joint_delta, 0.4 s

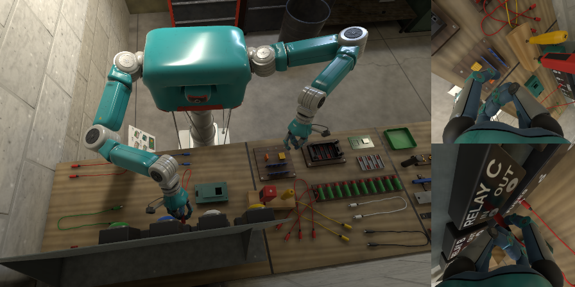R joints 77 32 -52 85 -127 81 69, 617 -74 1043, 57 17 -80, -82 17 -55, 0, tips 0 22 80, 11 0 123, 0 -7 98, -10 0 123. L joints 88 108 -77 137 -88 63 60, 384 361 1064, 44 -9 -89, 89 16 42, 0, tips 0 -22 80, 15 0 123, 0 8 98, -15 0 123. Torso joints 444. Base. Camera 715 26 1860, -42 4 -91, 7 100 1

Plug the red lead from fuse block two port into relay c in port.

R452518549506529430502500t500501505i487500493m500491489r516500490 L500499500499500500500500t500499505i500500500m500509489r500500500 B500500500
